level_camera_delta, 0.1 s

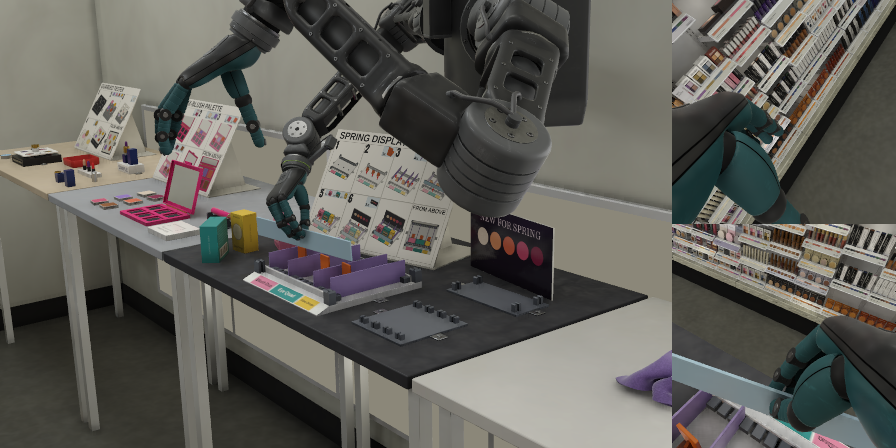R -91 485 1818, 29 92 -27, -69 0 -73, 0, tips 15 38 124, 24 53 125, 6 52 125, -10 42 56. L -165 185 1166, 0 100 0, 100 0 9, 96, tips 15 12 123, 21 -106 124, 4 -106 125, -12 -107 122. Base. Camera 617, -1 25 97, 100 4 0

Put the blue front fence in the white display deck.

R478518506500521500500t501511496i499495498m499493497r500499501 L500500500
